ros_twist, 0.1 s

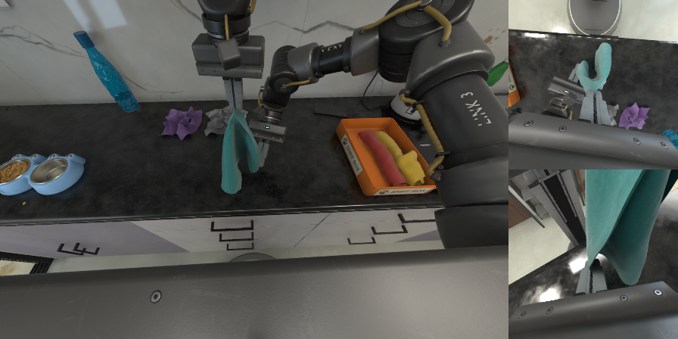R 434 -38 95, -67 26 -69, 35 94 0, 2. L 441 18 294, 0 0 -100, 17 99 0, 2. Base. Head -3 56. Camera 121 -4 521, 56 -3 -83, -5 -100 0

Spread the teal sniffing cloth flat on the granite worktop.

right_twist: {linear: {x: -0.001, y: -0.046, z: 0.053}, angular: {x: -0.27, y: -0.25, z: -0.29}}
right_gripper: {position: 0.000}
left_twist: {linear: {x: -0.002, y: 0.011, z: 0.003}, angular: {x: -0.05, y: 0.00, z: 0.05}}
left_gripper: {position: 0.000}
cmd_vel: {linear: {x: 0.000, y: 0.000}, angular: {z: 0.00}}
head: {pan: 0.00, tilt: 0.00}
